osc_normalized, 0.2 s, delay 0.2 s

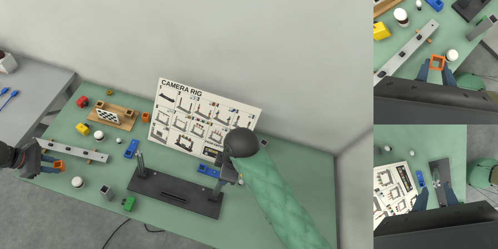R 717 -383 245, 0 0 -100, -100 -3 0, 38. L 610 217 89, 34 -52 -79, -83 -55 1, 29. Base. Camera 384 -303 978, 54 11 -83, 30 -95 8

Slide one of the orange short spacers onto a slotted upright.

[0.049, 0.047, 0.148, 0.001, 0.000, 0.085, 0.30, 0.079, -0.232, 0.163, -0.006, -0.001, -0.116, 0.66, 0.000, 0.000, 0.000]
